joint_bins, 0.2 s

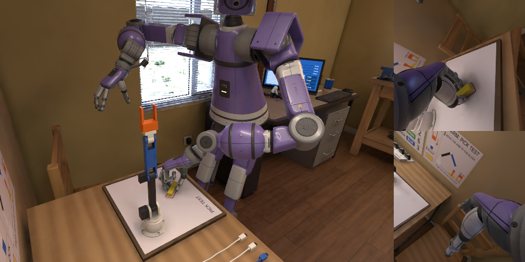R joints 118 79 -116 134 -130 62 -113, 400 -261 241, 0 0 -100, 100 0 0, 96, tips 15 -12 123, 21 106 124, 4 106 125, -13 107 122. L joints 46 42 -73 108 25 -41 8, 392 57 17, 23 7 -97, -48 87 -5, 14, tips 15 -31 124, 24 -59 125, 6 -60 125, -10 -42 56. Torso joints 517. Base. Camera 863 564 574, -68 -59 -44, -67 74 4

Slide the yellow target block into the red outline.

128 128 128 128 128 128 128 255 128 128 128 128 128 128 128 128 128 128 128 128 131 129 125 129 127 128 131 39 127 136 130 129 123 129 128 124 129 128 128 128 128 128 128 128
